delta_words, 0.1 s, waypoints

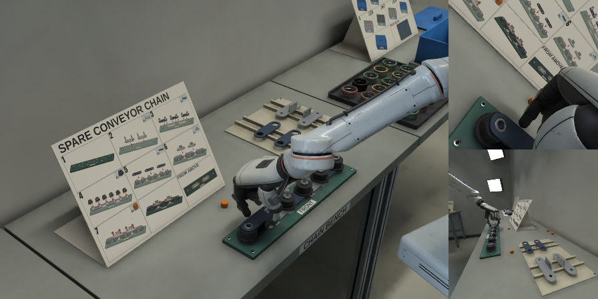R 108 914 1136, 10 98 14, -77 -1 64, 27, tips 21 33 176, 22 100 178, 9 62 100, -14 57 91, -30 55 80. Base. Camera 968, 2 54 84, 100 -3 0

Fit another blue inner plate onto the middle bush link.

R right 0 ccw 1 open 1t500500500i500500500m500500504r500500503l500500503 B500499500
